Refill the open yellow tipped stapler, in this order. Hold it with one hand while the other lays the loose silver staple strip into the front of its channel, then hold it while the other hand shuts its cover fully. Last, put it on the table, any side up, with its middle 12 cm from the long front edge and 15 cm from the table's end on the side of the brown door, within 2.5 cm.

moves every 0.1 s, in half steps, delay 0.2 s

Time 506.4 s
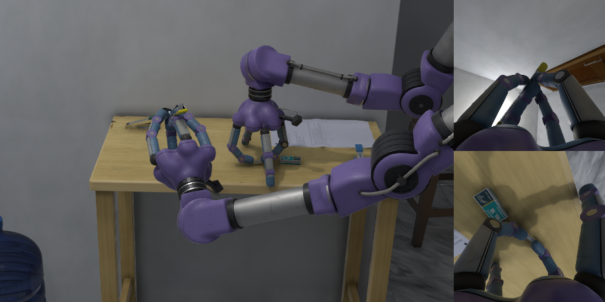C524 R523713700500600500403500476018t500482663i626500672m500519663r371500671 L473652624472451583485587546000t500525679i515500680m499515655r483501681

R497478500i496500502
R494478495500496500500
R489476489497492500500
R481474479496484499500
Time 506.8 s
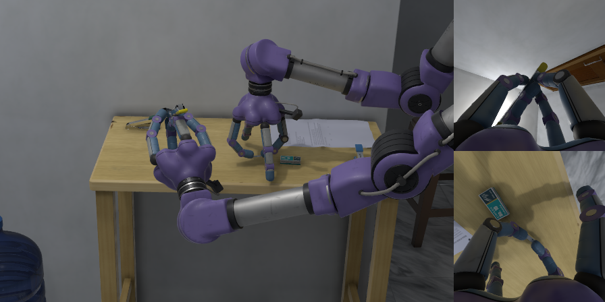C524 R522709700500600500403500476018t500482663i622500674m500519663r371500671 L473652624472451583485587546000t500525679i515500680m499515655r483501681

R471472475494476498500
R463470466491470498500
R458468459490466500500
R458466456492462501500
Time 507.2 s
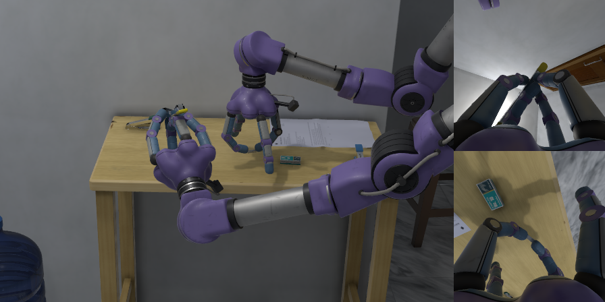C524 R518703695501600496407499463018t500481663i621500674m500519663r371500671 L473652624472451583485587546000t500525679i515500680m499515655r483501681

R458464454493462502500
R459462455493462502500
R459460455492462504500
R461460456492462504500
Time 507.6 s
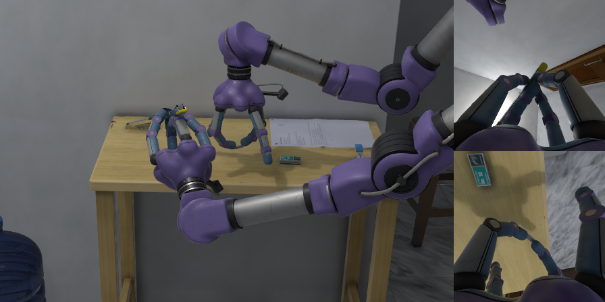C524 R509696685502600491421496439018t500482663i621500674m500519663r371500671 L473652624472451583485587546000t500525679i515500680m499515655r483501681

R462458457492464504500
R462456455493464505500
R464456456493462505500
R466454456495462506500
